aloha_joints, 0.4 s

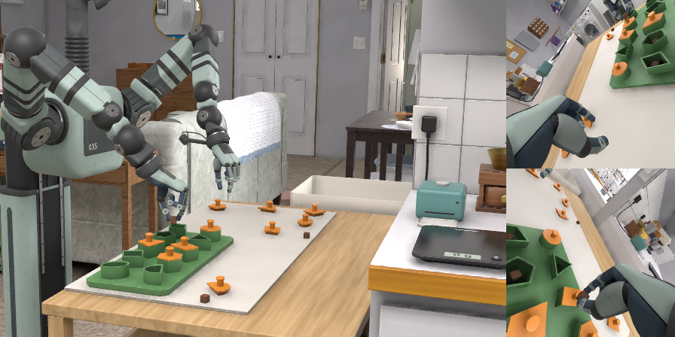R joints 148 34 12 118 7 -4 -53, 501 -209 879, 1 0 -100, 82 57 1, 3, tips 13 28 104, 13 50 105, 6 37 53, -8 35 47. L joints 148 31 28 135 24 13 -29, 440 132 879, 0 0 -100, -91 42 0, 18, tips 12 -18 104, 13 -60 105, 5 -37 62, -9 -33 55. Torso joints 627. Base. Camera 1435 -1621 1305, -45 87 -18, 89 46 2
[2.582, 0.545, 0.492, 2.350, 0.419, 0.233, -0.507, 0.22, 0.012, -0.018, 0.104, 0.013, -0.060, 0.105, 0.005, -0.037, 0.062, -0.009, -0.033, 0.055, 2.591, 0.585, 0.210, 2.061, 0.121, -0.073, -0.930, 0.03, 0.013, 0.028, 0.104, 0.013, 0.050, 0.105, 0.006, 0.037, 0.053, -0.008, 0.035, 0.047, 0.627, 0.000, 0.000, 0.000]

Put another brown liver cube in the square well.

[2.581, 0.548, 0.490, 2.348, 0.418, 0.231, -0.511, 0.22, 0.013, -0.018, 0.104, 0.012, -0.060, 0.105, 0.005, -0.036, 0.062, -0.009, -0.033, 0.055, 2.696, 0.796, -0.081, 2.066, 0.038, -0.210, -1.317, 0.00, 0.014, 0.039, 0.101, 0.015, 0.039, 0.101, 0.006, 0.038, 0.052, -0.008, 0.035, 0.047, 0.627, 0.000, 0.000, 0.000]
